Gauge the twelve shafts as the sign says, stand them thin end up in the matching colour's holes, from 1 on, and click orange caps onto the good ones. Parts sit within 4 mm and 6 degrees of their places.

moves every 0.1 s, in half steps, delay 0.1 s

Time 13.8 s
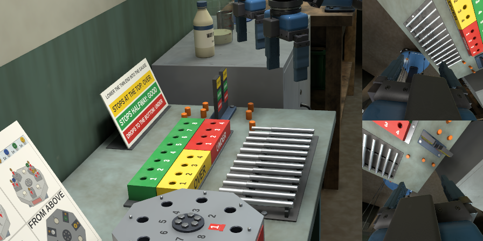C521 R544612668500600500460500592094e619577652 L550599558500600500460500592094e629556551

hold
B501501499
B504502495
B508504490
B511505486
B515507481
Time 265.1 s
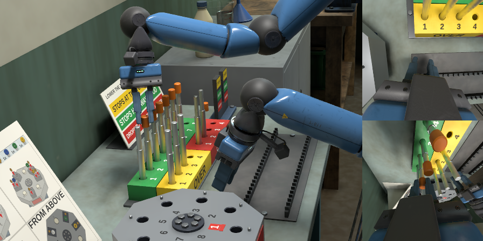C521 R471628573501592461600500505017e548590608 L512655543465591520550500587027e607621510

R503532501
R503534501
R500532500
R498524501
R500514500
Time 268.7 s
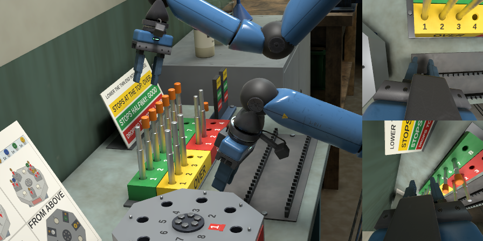C521 R471622630472594479588534534038e559602630 L511655543465591520550500587027e607622510

R540530569522476509500
R547532558521472506500
R553532552520470502500
R553530544518468498500
R551530538515466495500
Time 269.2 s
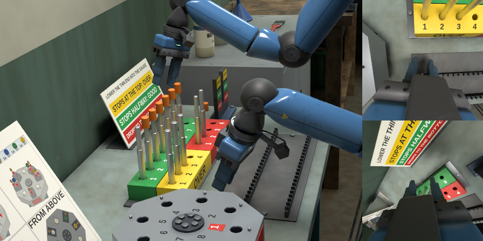C521 R485632649471595490572529564038e571609633 L511655543465591520550500587027e607622510

R548528535512464492500
R543528534509464490500
R537526536509464490500
R534526539508464491500
R530526547508462491500
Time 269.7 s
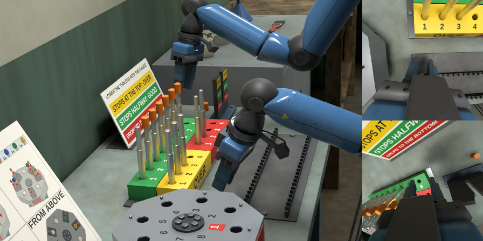C521 R495639657481598491550518585038e575611636 L511655543465591520550500587027e607622510

R525526551508462493500
R522524552507462496500
R519524551507464496500
R517522549509464495500
R513522546509462495500
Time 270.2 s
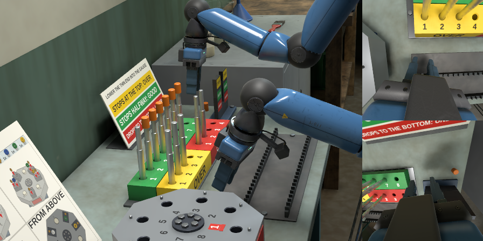C521 R501646671489599492518510598038e575610641 L511655543465591520550500587027e607622510

R515522546506462494500
R515522546506462494500
R516522547507462496500
R517522549507464496500
R519522551507464496500
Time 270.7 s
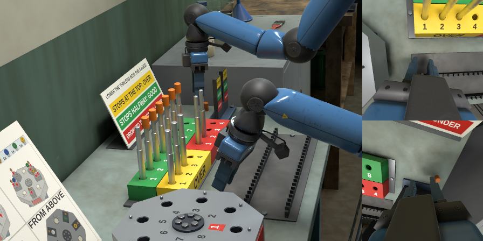C521 R506652684497600496482504598038e574608646 L511655543465591520550500587027e607622510

R520522552507466496500
R517518543505474496500
R510510530504484499500
R507504515
hold
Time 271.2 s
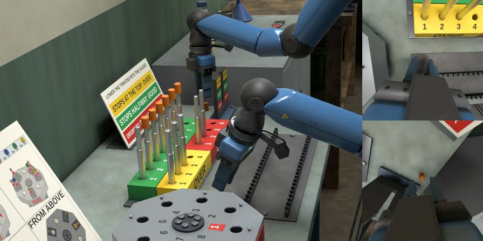C521 R510657695500600500459501591038e574606649 L511655543465591520550500587027e607622510

R500500500
R499500498500498500500
hold
R500500500500500500500
hold
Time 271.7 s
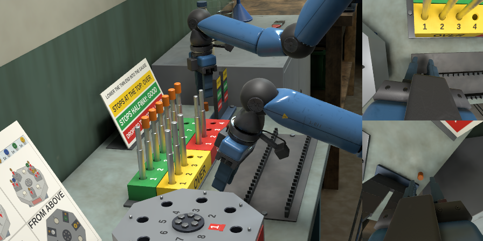C521 R510657695500600500459500591038e574606649 L511655543465591520550500587027e607622510

hold
R499504498
R501510496
R499522492
R499530492
R500534494
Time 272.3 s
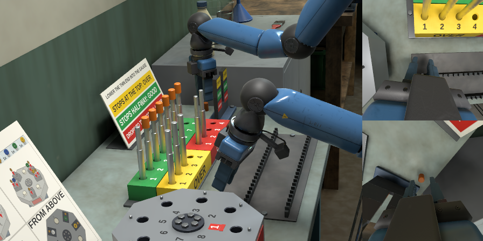C521 R509661694500600500459500591038e575607648 L511655543465591520550500587027e607622510

R501534496
R499524498
R500514500
hold
hold
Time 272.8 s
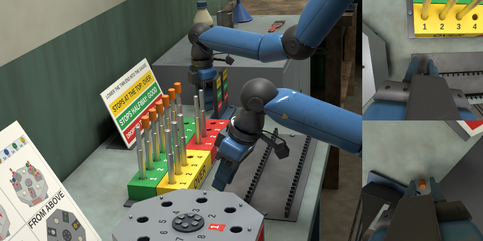C521 R510667694500600500459500591038e575607648 L511655543465591520550500587027e607622510

R500498500500500500462
hold
hold
hold
hold
hold
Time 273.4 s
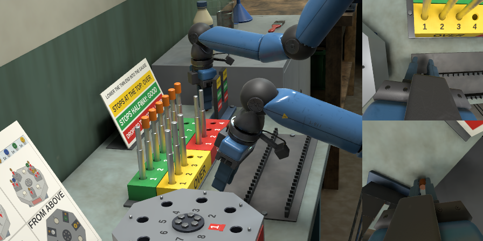C521 R510667694500600500459500591017e575607648 L511655543465591520550500587027e607622510

hold
R500490500
R499478498
R494462487501502502500
R487450473501504504500
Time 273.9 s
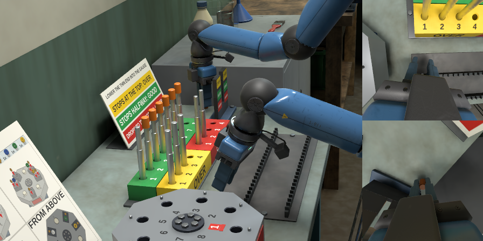C521 R509662693500600500459500591017e575607647 L511655543465591520550500587027e607622510

R474446454501508508500
R463450441501512510500
R459456436502516512500
R456458437501518515500
R454460439501516515500
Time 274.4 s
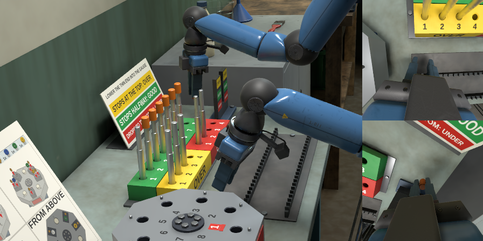C521 R499649677489599502471495596017e575609640 L511655543465591520550500587027e607622510

R456460439501516515500
R456458437501518515500
R455458435500516513500
R456456431500514513500
R457454424500512513500
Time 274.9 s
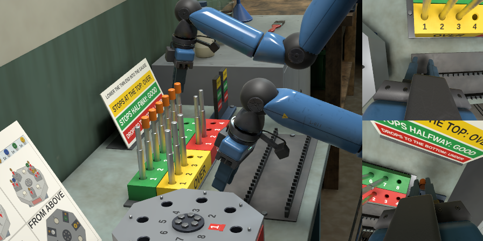C521 R487638660477597506487491599017e571609633 L511655543465591520550500587027e607622510

R459456415498506513500
R461458408496502512500
R466458404492498509500
R469460403491496503500
R471464402489494497500
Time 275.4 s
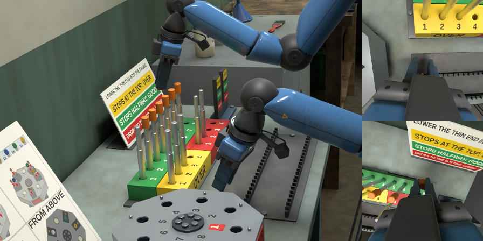C521 R477626634469595502490494599017e565607625 L511655543465591520550500587027e607622510

R473466399490492495500
R476472398489494493500
R482478396489496491500
R490486394490498491500
R493494392492500490500
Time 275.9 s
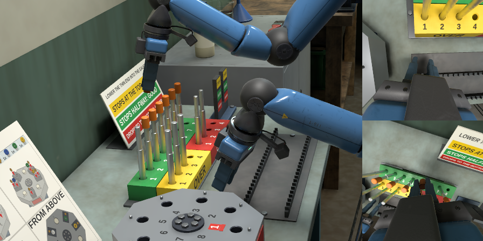C521 R471620606476597492485505599017e556599615 L511655543465591520550500587027e607622510

R493498392494504489500
R492498395498508488500
R492498401499512485500
R492496408501518485500
R492494414503522484500
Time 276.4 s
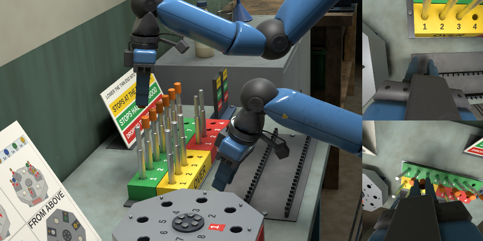C521 R469619578488599492496507600017e548589601 L511655543465591520550500587027e607622510

R492494418504522486500
R492494433504520486500
R494496451506520487500
R496502476506516492500
R501506496505510496500
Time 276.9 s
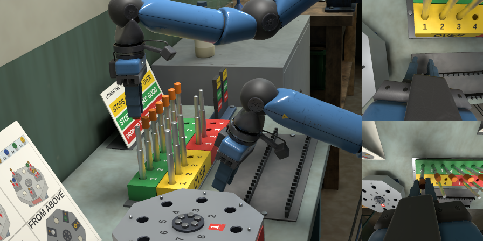C521 R467619562500600499515501599017e541574591 L511655543465591520550500587027e607622510

R501506504
R499504503
R501504502500500500500
hold
hold
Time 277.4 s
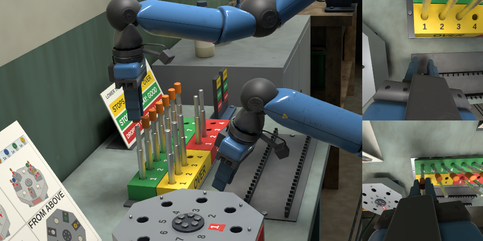C521 R467620563500600500517500598017e541574591 L511655543465591520550500587027e607622510

R500500500
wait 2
R500502500
R502506499
R502512499
R502516499
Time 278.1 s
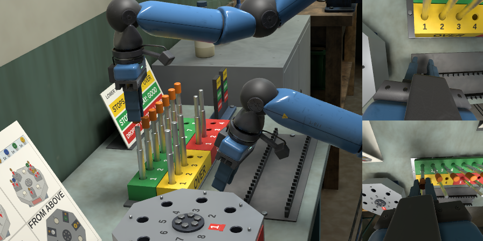C521 R467621563500600500517500599017e541575591 L511655543465591520550500587027e607622510

R502522499
R500526500
R500530500
R500530500
R500526500
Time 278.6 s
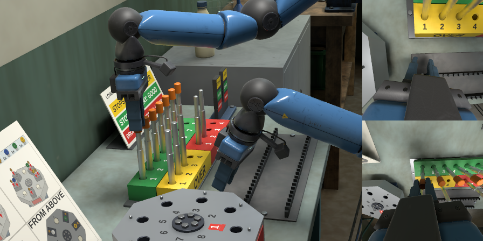C521 R467628563500600500517500599017e542576591 L511655543465591520550500587027e607621510

R503524501
R503526501
R501524502
R501514502
R501502502
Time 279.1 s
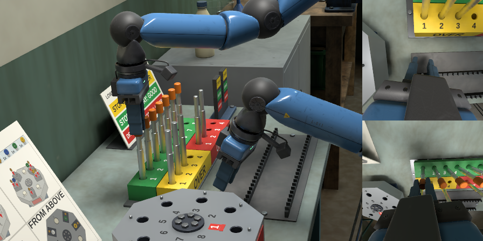C521 R467628562499600500517501599017e542575591 L512655543465591520550500587027e607621510

R503492501
R502484499
R502484499
R502490499
R500496500
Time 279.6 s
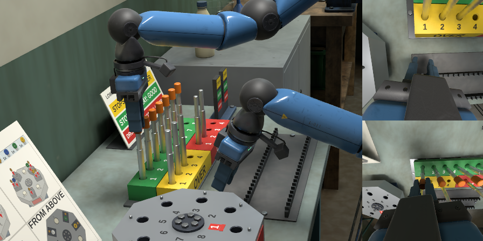C521 R468626562500600500517500599017e542576591 L511655543465591520550500587027e607622510

hold
hold
hold
hold
R503492501
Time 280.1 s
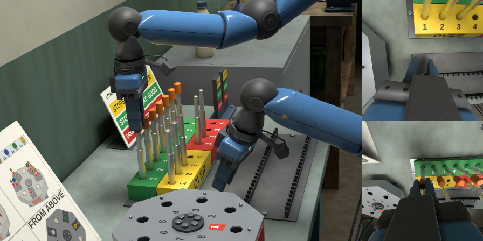C521 R467626562500600500517500599017e542575591 L511655543465591520550500587027e607622510

R502486499
R500476500
R500470500
R500474500
R502484499
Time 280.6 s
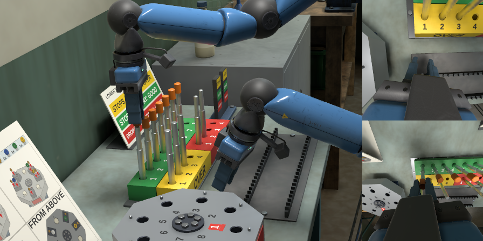C521 R467620562500600500517500599017e541574590 L511655543465591520550500587027e607622510

R500492500
R500496500
hold
hold
hold
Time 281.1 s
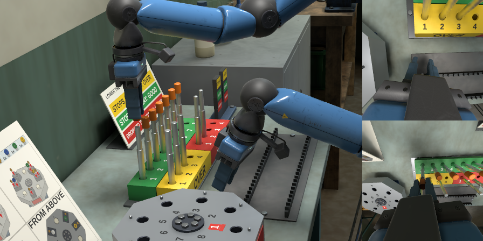C521 R468619562500600500517500599017e541574590 L511655543465591520550500587027e607622510

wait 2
R500504500
R500510500
R501518502
R503524501
R502528499
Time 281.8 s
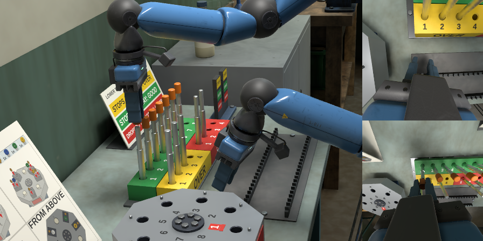C521 R468623563500600500517500599017e542575591 L511655543465591520550500587027e607622510

R500530500
R500534500
R500536500
R500530500
R503538501
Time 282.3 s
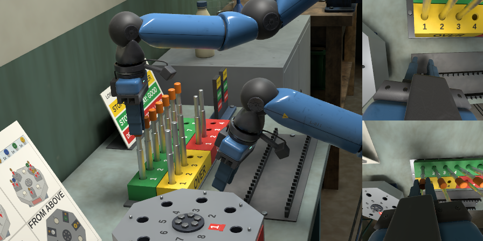C521 R467628562499600500517501598017e542575591 L512655543465591520550500587027e607621510

R503540501
R503536501
R503522501
R503508501
R503494501
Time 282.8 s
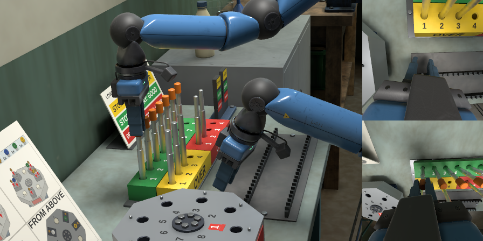C521 R467629562499600500517500599017e542576591 L512655543465591520550500587027e607622510

R503484501
R502482499
hold
hold
R502496499
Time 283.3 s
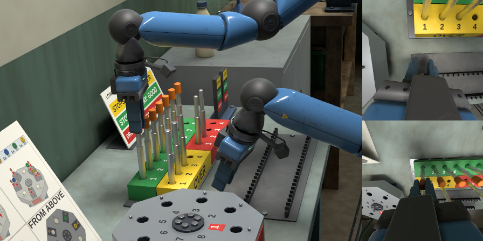C521 R468627563500600500517500598017e542576591 L511655543465591520550500587027e607622510

hold
hold
hold
R502500499
R502504499500500500515
R502506499
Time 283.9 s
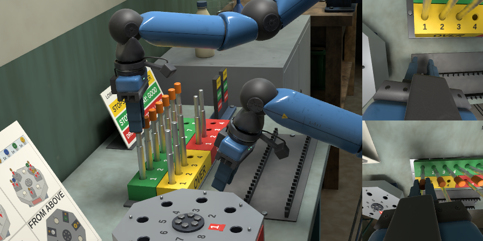C521 R467627562500600500517500599017e542576591 L511655543465591520550500587027e607622510

R502508499
hold
R501500502
R501494502
R500486500
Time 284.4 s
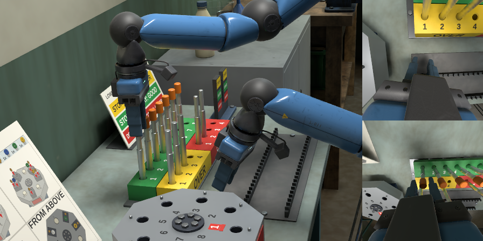C521 R468628563500600500517500599032e542576591 L511655543465591520550500587027e607622510

R502466499501500502500
R506450498503500508500
R515452495505500515500
R523462492510500522500
R527470491511500528500
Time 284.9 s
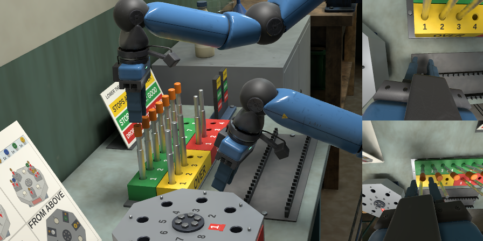C521 R470617562489599504517498598032e547583589 L511655543465591520550500587027e607622510

R527474491510500528500
R521482495507500521500
R513490496504500513500
R506496498
hold
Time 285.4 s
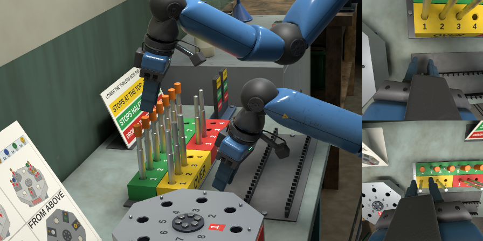C521 R475613560472596509518496598032e556592588 L512655543465591520550500587027e607622510

hold
hold
hold
hold
hold
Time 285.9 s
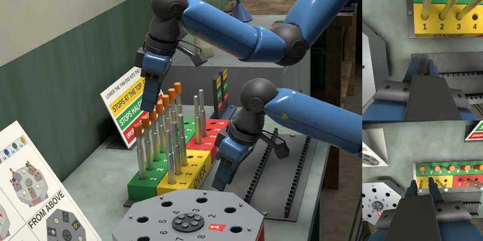C521 R475613560472596509518496598032e555591588 L511655543465591520550500587027e607622510

hold
hold
hold
hold
hold
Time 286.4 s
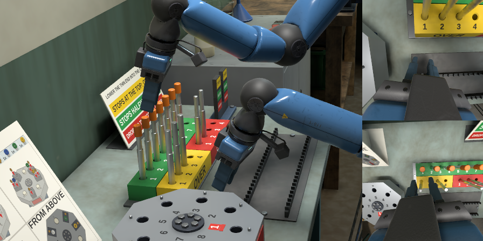C521 R475613560472596509518496598032e555591588 L511655543465591520550500587027e607622510

done
